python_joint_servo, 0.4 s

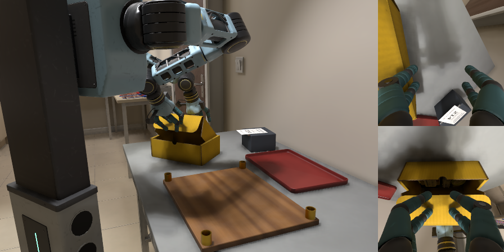R joints 91 12 -120 124 39 -85 34, 386 -9 152, 61 1 -79, -2 100 0, 32, tips 18 -24 131, 19 24 131, -19 23 131, -19 -24 131. L joints 86 2 -120 58 82 -48 -111, 608 1 97, 38 -6 -93, 93 4 37, 86, tips 19 52 131, 19 -51 131, -19 -52 131, -19 51 131. Torso joints 782. Base. Camera -457 -640 401, 81 54 -24, 54 -84 -4
right.servo_j([1.587, 0.209, -2.093, 2.172, 0.679, -1.476, 0.596])
right.gripper.move(0.032)
right.move_thumb(0.018, -0.024, 0.131)
right.move_index(0.019, 0.024, 0.131)
right.move_middle(-0.019, 0.023, 0.131)
right.move_ring(-0.019, -0.024, 0.131)
left.servo_j([1.503, 0.027, -2.099, 1.020, 1.429, -0.844, -1.942])
left.gripper.move(0.086)
left.move_thumb(0.019, 0.052, 0.131)
left.move_index(0.019, -0.051, 0.131)
left.move_middle(-0.019, -0.052, 0.131)
left.move_ring(-0.019, 0.051, 0.131)
torso.move(0.782)
base.move(0.000, 0.000, 0.000)

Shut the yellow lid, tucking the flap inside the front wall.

right.servo_j([1.553, 0.229, -2.095, 2.106, 0.717, -1.386, 0.536])
right.move_thumb(0.018, -0.025, 0.131)
right.move_middle(-0.019, 0.024, 0.132)
right.move_ring(-0.019, -0.025, 0.131)
left.servo_j([1.501, 0.026, -2.099, 1.016, 1.431, -0.844, -1.945])
left.gripper.move(0.087)
left.move_thumb(0.019, 0.052, 0.130)
left.move_index(0.019, -0.052, 0.132)
left.move_middle(-0.019, -0.052, 0.130)
